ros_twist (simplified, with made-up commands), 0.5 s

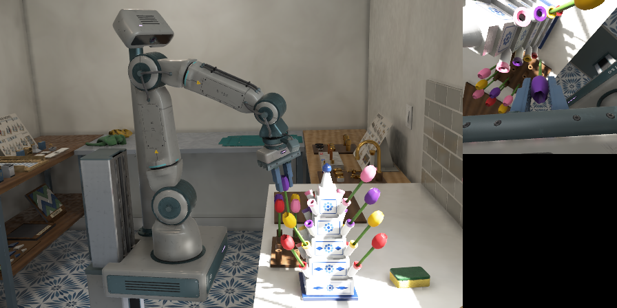R 382 -16 1218, 13 20 -97, -74 -63 -23, 24. Base. Camera 477 -1297 1608, -18 96 -23, 98 17 -4

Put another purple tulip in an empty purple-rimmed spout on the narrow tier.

twist: {linear: {x: 0.011, y: -0.203, z: 0.087}, angular: {x: 0.45, y: -0.25, z: -0.30}}
gripper: {position: 0.021}
cmd_vel: {linear: {x: 0.000, y: 0.000}, angular: {z: 0.000}}
